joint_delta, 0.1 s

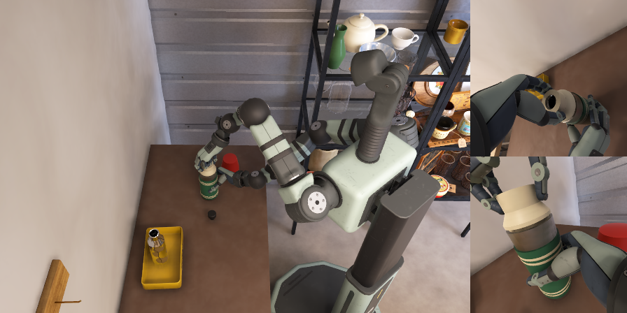R joints 63 -10 64 66 -19 48 -18, 524 245 74, 30 86 -41, 94 -33 1, 68, tips 13 -2 105, 18 82 107, 3 75 107, -10 76 103. L joints 127 -1 25 92 64 -24 64, 520 243 181, 0 0 -100, -13 -99 1, 40, tips 13 -12 105, 20 -65 106, 5 -65 105, -8 -34 54. Torso joints 788. Base. Camera -346 823 1425, 51 -42 -76, -64 -77 0

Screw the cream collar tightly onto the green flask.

R500500502500504500500485t500527501i500490502m499488498r500494500 L504503499508493510493484t501480496i499511498m500511497r500501498 B500500500
